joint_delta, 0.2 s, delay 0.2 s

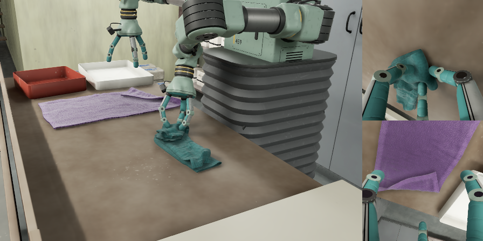R joints 110 60 -104 120 -114 107 -60, 413 -297 158, 0 0 -100, -9 -100 -1, 142, tips 0 -83 146, 71 41 147, -71 41 146. L joints 96 6 -116 122 -141 108 -51, 392 58 23, 30 30 -91, -64 -64 -42, 32, tips 0 22 146, 22 -13 146, -21 -13 147. Torso joints 329. Base. Camera 848 959 440, -43 -82 -37, -89 46 2

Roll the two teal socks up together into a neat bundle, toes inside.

Rt500500501i500500500m500500500 L496499495498496499502486t500494500i494504500m507504499 B500500500
